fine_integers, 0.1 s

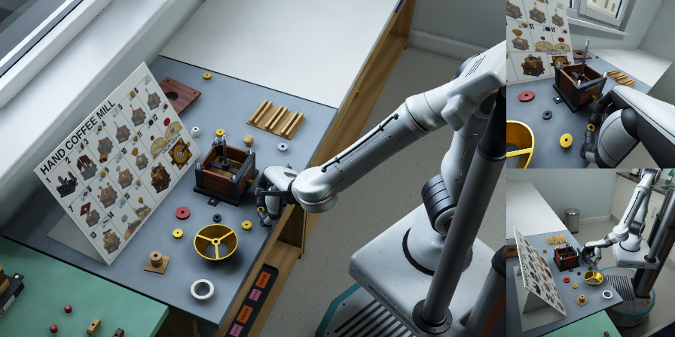R 408 282 3, 19 29 -94, 83 -55 0, 4, tips 24 47 154, 26 83 157, 9 63 95, -14 58 85, -30 58 77. Base. Camera -440 980 1389, 52 -42 -74, -63 -78 -1
40772,28178,263,-25884,-13921,-4657,421,2424,4707,15444,2566,8259,15662,922,6258,9483,-1366,5794,8486,-3021,5754,7672,0,0,0

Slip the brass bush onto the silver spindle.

41221,28180,3197,-25822,-14035,-4634,91,2441,4959,15309,2583,7958,15516,919,6188,9439,-1447,5939,8433,-2970,5749,7667,-8,-4,0
